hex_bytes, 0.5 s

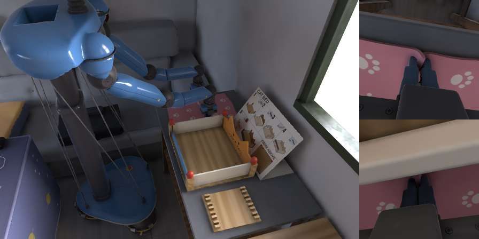R 176 1065 1187, 1 100 1, -97 1 -23, 6. L 122 1067 1409, 0 100 0, 97 0 23, 8. Base. Camera 1082, 0 67 75, 100 0 0

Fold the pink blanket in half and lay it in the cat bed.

7EC8204BDA0F8047FDF4381B7F14CD5CA7F1817FAA800800800
